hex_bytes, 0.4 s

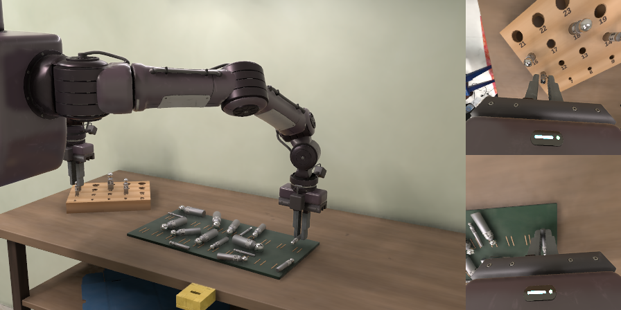R 180 544 1293, -1 100 0, 86 1 -51, 8. L -465 510 1595, 0 100 1, 88 0 -47, 17. Base. Camera 586, 0 25 97, 100 -2 0

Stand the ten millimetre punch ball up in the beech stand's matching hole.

7734E466D9066A5A95FF87E98D560E7297FD7C1CBE800800800
